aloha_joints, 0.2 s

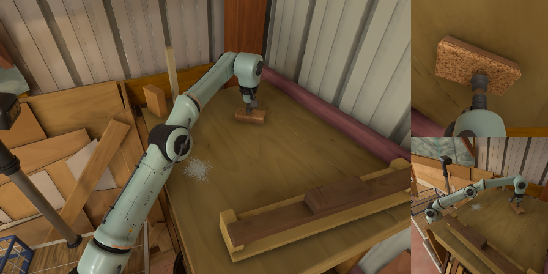R joints -48 56 -18 23 16 92 -53, 842 412 37, 12 11 -99, -99 -5 -12, 0. Camera 520 -298 533, 15 76 -63, 97 -23 -5
[-0.837, 0.980, -0.316, 0.406, 0.276, 1.606, -0.917, 0.00]

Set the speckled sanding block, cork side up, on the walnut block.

[-0.831, 1.001, -0.309, 0.389, 0.273, 1.625, -0.914, 0.00]
